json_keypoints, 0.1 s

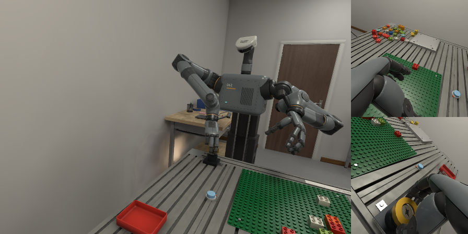R 493 20 75, -2 0 -100, 90 44 -1, 49, tips 17 14 124, 27 81 125, 6 78 124, -14 43 56. L 512 291 202, 44 -52 -73, -65 -75 13, 96, tips 17 13 122, 29 -106 123, 6 -105 125, -18 -106 121. Base. Camera 1311 360 426, -79 -56 -23, -59 81 6
{"right": {"points": [495.2, 19.0, 195.3, 462.4, 4.3, 75.7, 524.0, 34.7, 74.8], "thumb": [16.9, 14.3, 123.8], "index": [26.6, 80.5, 125.0], "middle": [5.6, 78.4, 124.3], "ring": [-13.5, 42.7, 56.3]}, "left": {"points": [458.3, 353.2, 289.7, 473.9, 248.0, 209.3, 549.4, 334.7, 194.1], "thumb": [16.9, 12.7, 122.0], "index": [29.1, -106.0, 123.5], "middle": [5.6, -105.3, 124.6], "ring": [-17.9, -106.5, 121.0]}, "base": [0.0, 0.0, 0.000]}

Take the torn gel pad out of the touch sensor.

{"right": {"points": [494.9, 18.9, 195.3, 469.0, 7.6, 75.6, 516.8, 31.3, 75.0], "thumb": [18.8, 36.3, 119.8], "index": [25.5, 67.6, 123.4], "middle": [5.6, 68.4, 121.8], "ring": [-13.4, 42.5, 56.4]}, "left": {"points": [458.0, 353.0, 289.7, 479.7, 254.8, 208.1, 543.0, 327.6, 195.3], "index": [29.1, -105.0, 123.5], "middle": [5.6, -50.3, 98.6], "ring": [-13.9, -55.5, 109.0]}, "base": [0.0, 0.0, -0.001]}
